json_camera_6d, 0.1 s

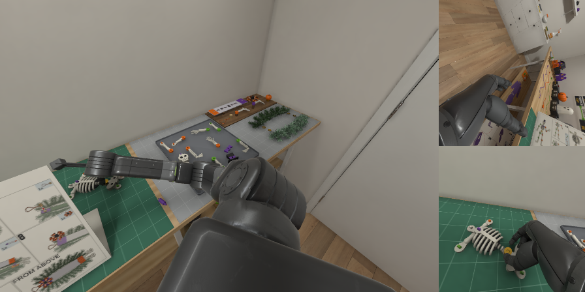R -448 127 629, -37 75 55, -30 -66 69, 12, tips 15 28 124, 15 66 125, 7 44 74, -10 40 66, -22 39 60. L -602 667 -90, -93 -21 29, 27 -94 21, 96, tips 15 12 123, 21 -106 124, 4 -106 125, -13 -107 122, -28 -104 102. Base. Head -69 41. Camera 554, 2 -75 -66
{"right": {"position": [-0.448, 0.127, 0.629], "rotation": [-0.879, -0.092, -0.469, -0.298, -0.660, 0.689], "gripper": 0.012, "thumb": [0.015, 0.028, 0.124], "index": [0.015, 0.066, 0.125], "middle": [0.007, 0.044, 0.074], "ring": [-0.010, 0.040, 0.066], "little": [-0.022, 0.039, 0.060]}, "left": {"position": [-0.602, 0.667, -0.090], "rotation": [-0.226, -0.277, -0.934, 0.274, -0.938, 0.212], "gripper": 0.096, "thumb": [0.015, 0.012, 0.123], "index": [0.021, -0.106, 0.124], "middle": [0.004, -0.106, 0.125], "ring": [-0.013, -0.107, 0.122], "little": [-0.028, -0.104, 0.102]}, "base": [0.000, 0.000, 0.000], "head": [-1.208, 0.718]}

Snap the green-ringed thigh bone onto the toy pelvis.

{"right": {"position": [-0.448, 0.121, 0.624], "rotation": [-0.879, -0.092, -0.468, -0.298, -0.660, 0.689], "gripper": 0.012, "thumb": [0.015, 0.028, 0.124], "index": [0.015, 0.066, 0.125], "middle": [0.007, 0.044, 0.075], "ring": [-0.010, 0.040, 0.066], "little": [-0.021, 0.039, 0.060]}, "left": {"position": [-0.602, 0.667, -0.090], "rotation": [-0.225, -0.278, -0.934, 0.275, -0.938, 0.213], "gripper": 0.096, "thumb": [0.015, 0.012, 0.123], "index": [0.021, -0.106, 0.124], "middle": [0.004, -0.106, 0.125], "ring": [-0.013, -0.107, 0.122], "little": [-0.028, -0.104, 0.102]}, "base": [0.000, 0.000, 0.000], "head": [-1.207, 0.717]}
